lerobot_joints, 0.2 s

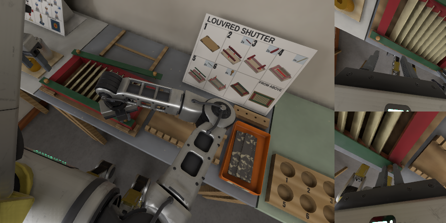R joints 82 19 -87 117 -97 94 59, 319 -12 931, 1 0 -100, 63 -78 1, 16. L joints 78 73 -58 119 98 -110 55, 353 322 1043, 0 0 -100, 16 -99 0, 60. Torso joints 406. Base. Camera 127 -220 1486, 45 11 -89, 34 -94 6
{"right_j1.pos": 82.5, "right_j2.pos": 18.6, "right_j3.pos": -87.0, "right_j4.pos": 116.6, "right_j5.pos": -96.6, "right_j6.pos": 94.0, "right_j7.pos": 58.7, "right_grip.pos": 15, "left_j1.pos": 78.2, "left_j2.pos": 73.3, "left_j3.pos": -57.6, "left_j4.pos": 118.9, "left_j5.pos": 97.5, "left_j6.pos": -109.9, "left_j7.pos": 55.2, "left_grip.pos": 54, "t1.pos": 406.3, "forward.pos": 0.0, "left.pos": 0.0, "turn_left.pos": 0.0}

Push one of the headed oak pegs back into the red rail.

{"right_j1.pos": 82.3, "right_j2.pos": 18.7, "right_j3.pos": -87.1, "right_j4.pos": 116.7, "right_j5.pos": -96.4, "right_j6.pos": 93.8, "right_j7.pos": 58.6, "right_grip.pos": 28, "left_j1.pos": 78.3, "left_j2.pos": 73.3, "left_j3.pos": -57.5, "left_j4.pos": 118.8, "left_j5.pos": 97.6, "left_j6.pos": -110.0, "left_j7.pos": 55.3, "left_grip.pos": 54, "t1.pos": 405.8, "forward.pos": 0.0, "left.pos": 0.0, "turn_left.pos": 0.0}
